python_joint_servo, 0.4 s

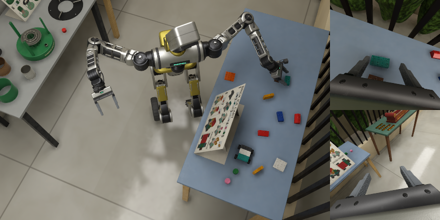R joints 84 124 -58 123 -60 56 -13, 334 -436 309, 79 22 -57, 26 -97 0, 82. L joints 93 130 -111 116 -149 52 77, 206 677 59, 31 67 -67, 91 -42 0, 84. Torso joints 285. Base. Camera 1132 -199 1914, -42 3 -91, 18 98 -4
right.servo_j([1.469, 2.162, -1.021, 2.153, -1.053, 0.980, -0.227])
right.gripper.move(0.082)
left.servo_j([1.618, 2.266, -1.939, 2.033, -2.602, 0.913, 1.346])
left.gripper.move(0.084)
torso.move(0.285)
base.move(0.000, 0.000, 0.000)

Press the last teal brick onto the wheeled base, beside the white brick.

left.servo_j([1.637, 2.227, -2.006, 1.927, -2.625, 0.844, 1.358])
